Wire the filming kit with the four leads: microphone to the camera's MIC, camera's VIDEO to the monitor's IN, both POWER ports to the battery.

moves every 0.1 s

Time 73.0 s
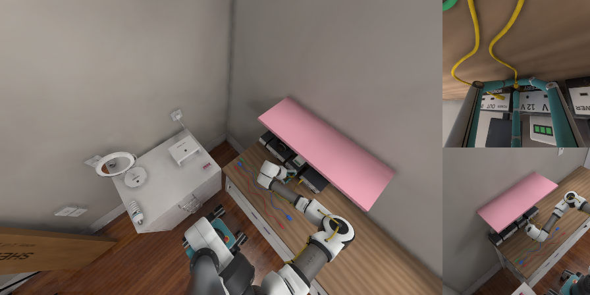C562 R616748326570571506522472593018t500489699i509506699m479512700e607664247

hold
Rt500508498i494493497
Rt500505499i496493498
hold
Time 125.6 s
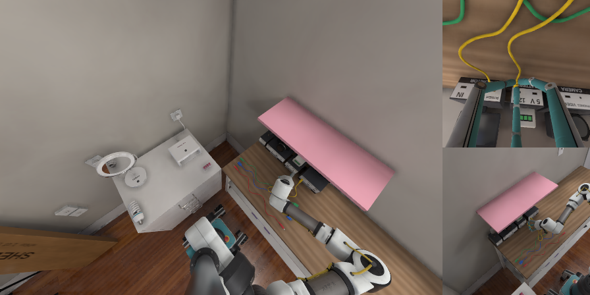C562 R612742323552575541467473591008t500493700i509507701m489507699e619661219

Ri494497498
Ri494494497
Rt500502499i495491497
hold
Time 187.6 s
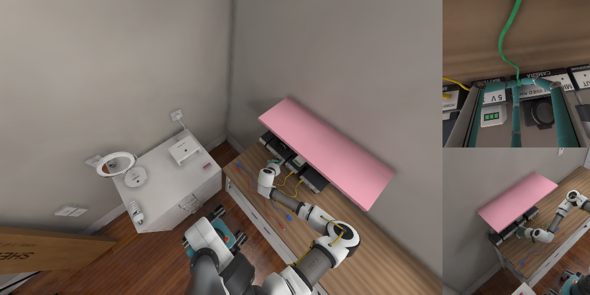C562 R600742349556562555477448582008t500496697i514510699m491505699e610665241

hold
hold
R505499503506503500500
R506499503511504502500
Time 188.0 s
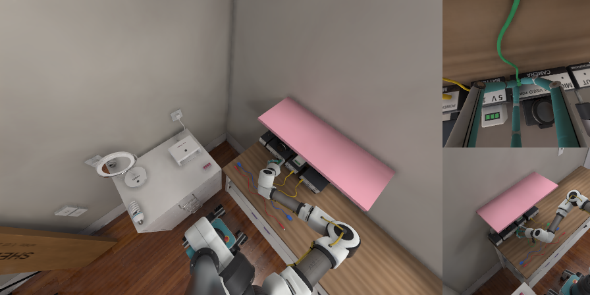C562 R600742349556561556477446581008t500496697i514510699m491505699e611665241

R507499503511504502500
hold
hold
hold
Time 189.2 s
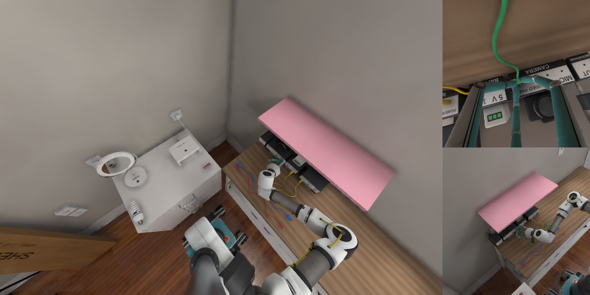C562 R601741351557557559481439577009t500497697i516508699m491505699e610669240

hold
hold
hold
Rt500486500i498502500m496503501
Rt500488498i497503500
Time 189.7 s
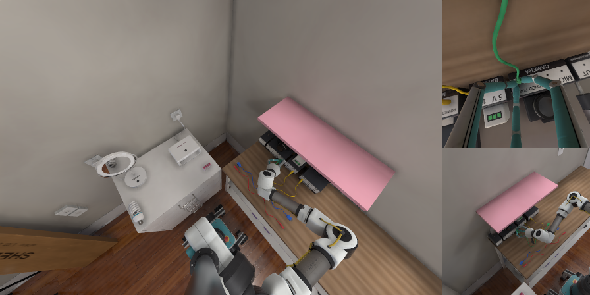C562 R601741351557557559481439577009t500496696i516508699m491505699e610669240

Rt500489498i496504500
Rt500493500i499502500
Rt500498503i501499500m499500500
Rt500500504i502498500
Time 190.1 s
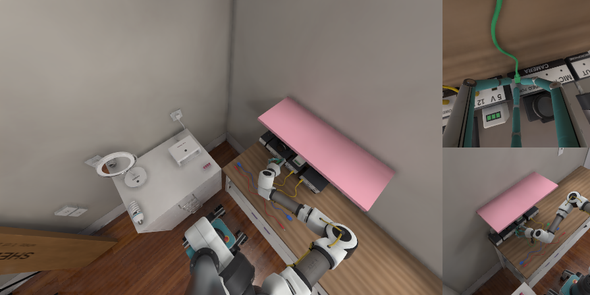C562 R601741351557557559481439577021t500481696i513511699m487508700e610669240

hold
Rt500500502
hold
hold
hold
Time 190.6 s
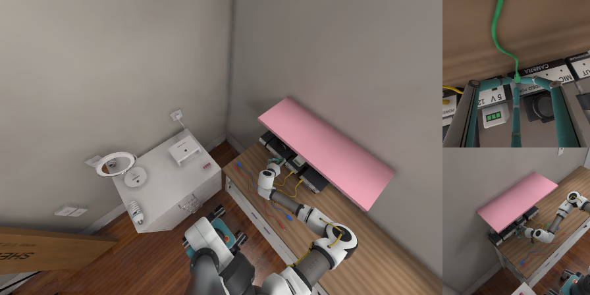C562 R601741351557557560481438577021t500482700i515509699m487508700e610669239

R494499499495499495500e496494510
R489500498491497490500e491490518
R485502498488496487500
R486506497488496487500
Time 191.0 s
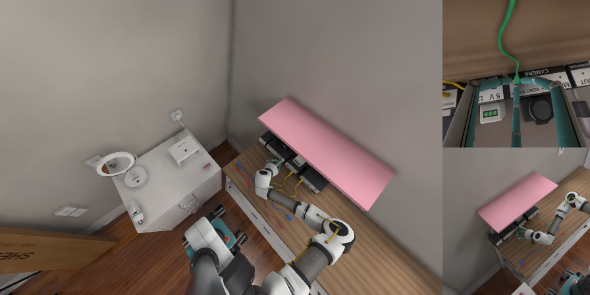C562 R598742350561556556473448581021t500482700i515509699m487508700e608667244

R489509498491497490500
R493511498494498494500
hold
hold
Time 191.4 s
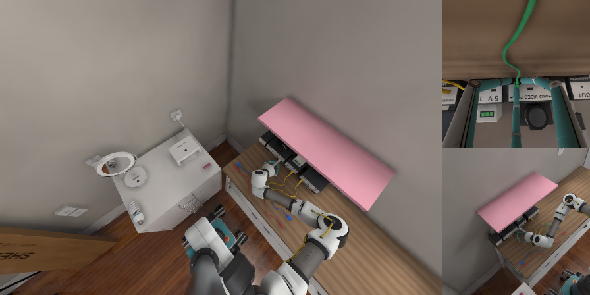C562 R597745349563555554468455584021t500482700i515509699m487508700e605667248

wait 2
Rt500510497i491494497
hold
Rt500509498i491494497
R499499500t500507499i491495497
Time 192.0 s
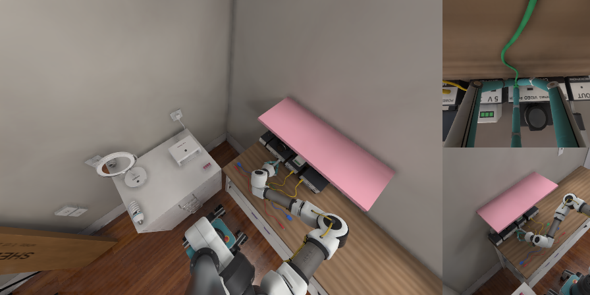C562 R597745349563555554468456584010t500491697i508505697m487508700e605667248

Rt500507498i491494496
Ri492494496
hold
Rt500505499i493493497
hold
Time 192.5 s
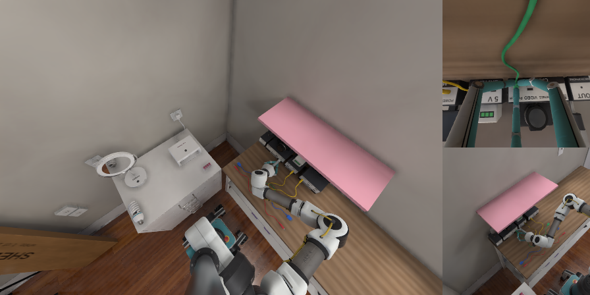C562 R596745349563555554468455584009t500492698i507506697m486508700e605667248

Rm501500499
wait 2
R500495500495500501500
R501492501490500501500
R501488502486500502500
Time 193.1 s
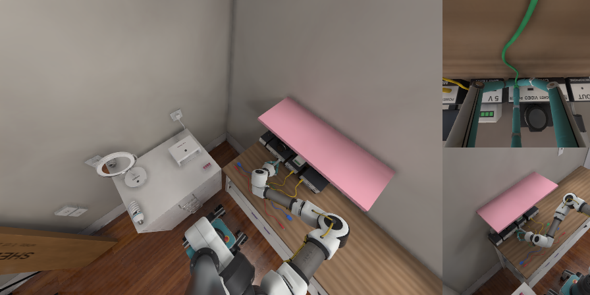C562 R597744349563558552468459585009t500492698i507505697m487508699e605666248

R501489502485500502500e496477509
R501491502488500502500
hold
hold
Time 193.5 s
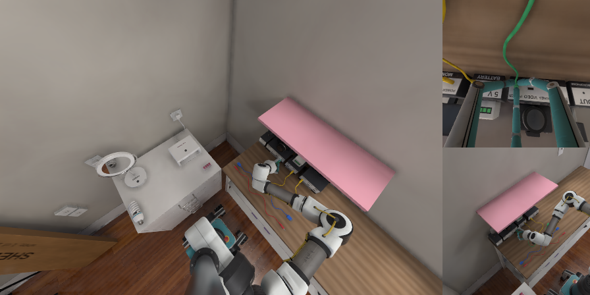C562 R597742349561566543469470590009t500492698i507505697m487508699e604660251

hold
hold
R501499501502502500500
R502499502504503500500
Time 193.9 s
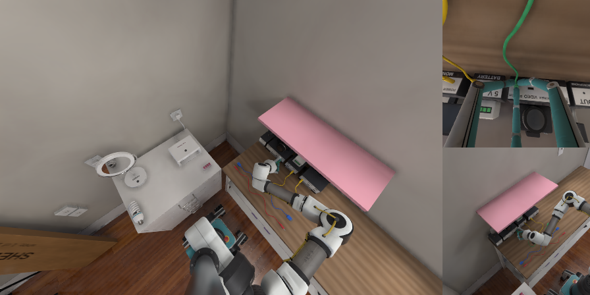C562 R597742349561566543469470590009t500492698i507505697m487508699e604659251

R503499502505505500500
R504499503506505500500
hold
Rm499500501
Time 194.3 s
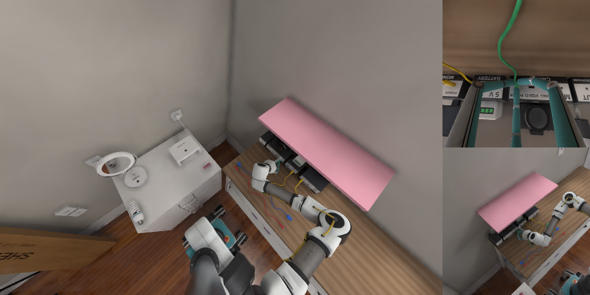C562 R597742349563564543473465590010t500491698i509504697m487508699e604661251

hold
hold
R504498503505504501500
R506497504508508502500i490496497
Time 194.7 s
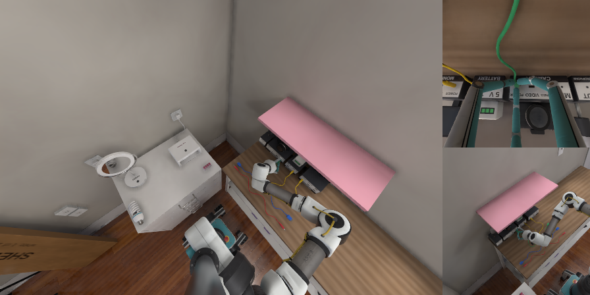C562 R598742349563564544475464590011t500491698i509503697m486508700e604662251

R506497504508508502500
hold
hold
hold
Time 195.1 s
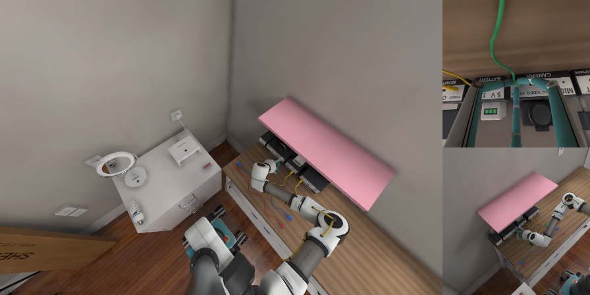C562 R598741350564563544481458589011t500490698i510502697m486508700e604664251

R505499503
hold
R506499503502502500500
R508499504506504503500
R509499505507505504500
hold
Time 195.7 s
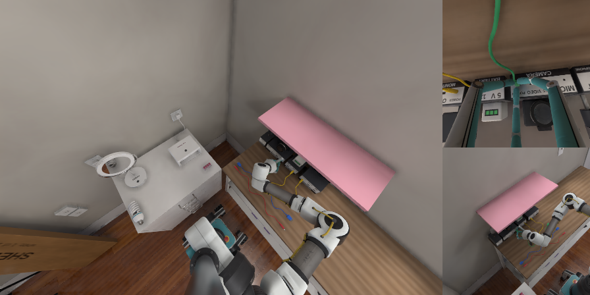C562 R599741350564563544485454587011t500490698i510502697m486508700e605665250

R506498503
R506499503502501500500
hold
hold
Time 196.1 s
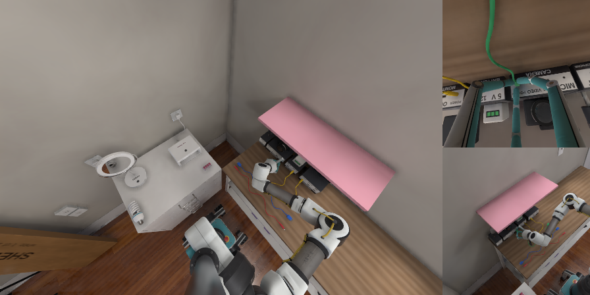C562 R599741351563563545487451586012t500490698i510502697m486508700e606666249

R503500501497497496500e500494502
R500500499493493494500
R497501497490490492500
R496501496490490492500
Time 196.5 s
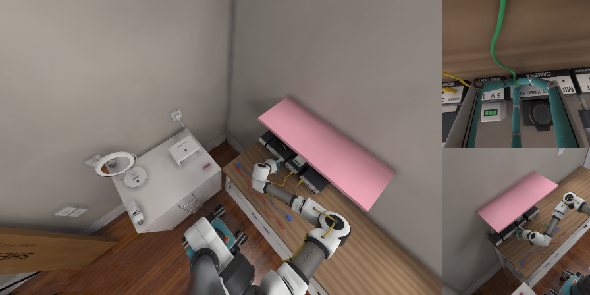C562 R598741350563563545480457588010t500491698i509504698m486508700e605663250

R496501497493493494500
R496500498496496496500
Rt500504499i492492497
hold
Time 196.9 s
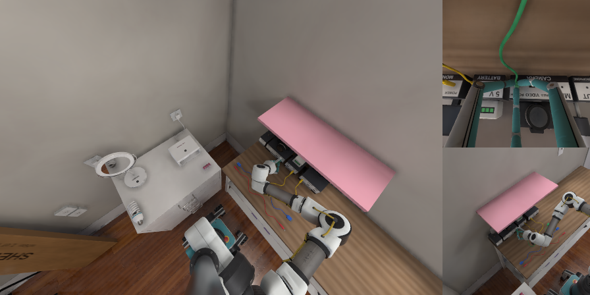C562 R597741349564562545472464589009t500493698i507506698m486508700e604662250

Ri494491497
Rt500505498
Rt500496499i504502499m502499500
Rt500497499
Rt500497499i504502499
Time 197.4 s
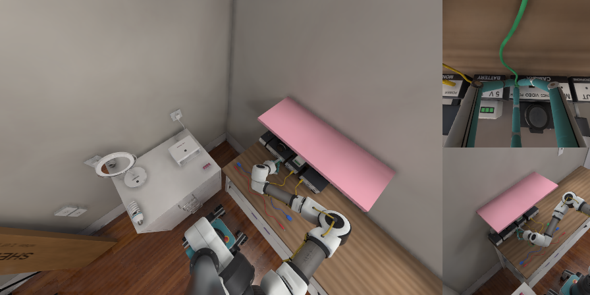C562 R597741349564562545472464589011t500490697i509507697m488507700e604662250

Rt500494501i506503501
Rt500494502i505502502
Rt500495502
Ri501500501
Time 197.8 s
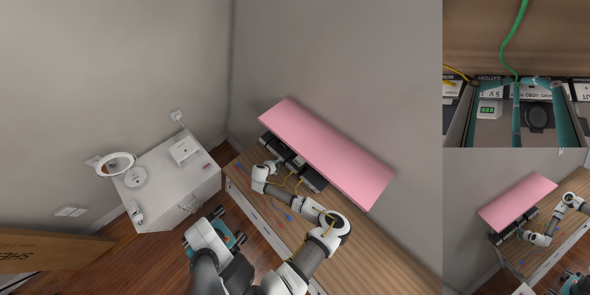C562 R597741349564562545472464589020t500483699i515509700m488507700e604662250

Ri500499501
hold
Rt500499500
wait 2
R496488493500503500500
R493479486500507500500e500490500
R492475476500513501500e499490502
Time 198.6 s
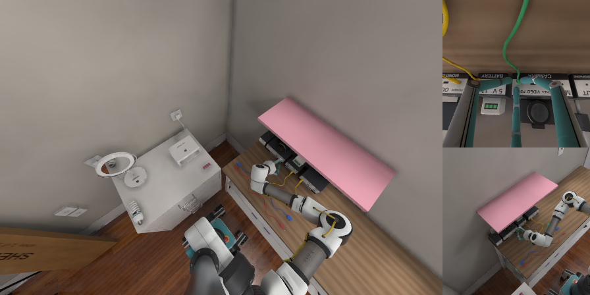C562 R596738346565562543476464590020t500482699i515509700m488507700e604661250

R493480469499518501500e497495504
R496487465499522501500e496503505
R499492464499524501500e495508506
R501495465499525501500e495505506
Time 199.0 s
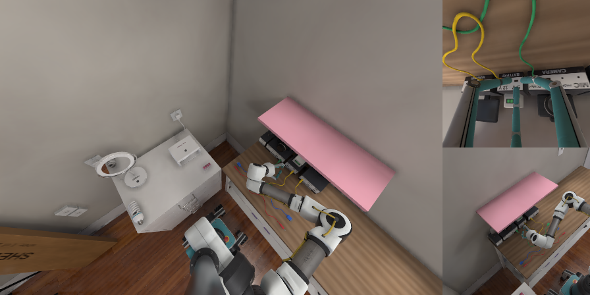C562 R596734334573564526498464593020t500482699i515509700m488507700e603660252

R503497466499525501500e494494508
R506498466499525500500e494485508
R508498467500525500500e495481507
R509498467500525501500e497481504
